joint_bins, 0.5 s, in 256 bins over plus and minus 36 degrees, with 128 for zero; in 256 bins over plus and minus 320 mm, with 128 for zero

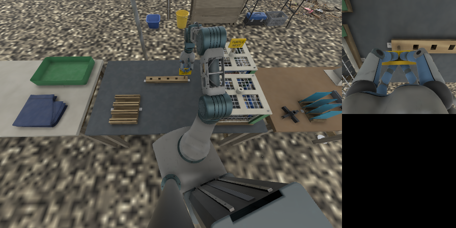R joints 49 -37 47 75 0 58 -38, 640 -219 868, 0 0 -100, 90 44 0, 14, tips 0 -16 156, 16 0 156, 0 18 156, -18 0 156. Torso joints 583. Base. Camera -1 142 1534, 41 -15 -90, -34 -94 0

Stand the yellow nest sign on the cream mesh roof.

127 134 96 128 127 161 137 0 128 128 128 128 128 128 128 128 128 128 128 128 128 128 128 128
